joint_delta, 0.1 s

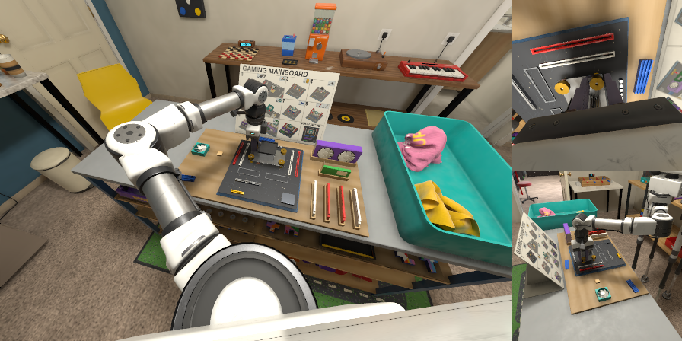R joints -40 99 92 95 81 87 53, 773 -65 885, 0 1 -100, 96 -29 0, 29. Torso joints 583. Base. Camera 246 -9 1369, 63 -7 -77, -11 -99 0

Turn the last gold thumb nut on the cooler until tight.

R501503505498495495242490 T501 B500500500
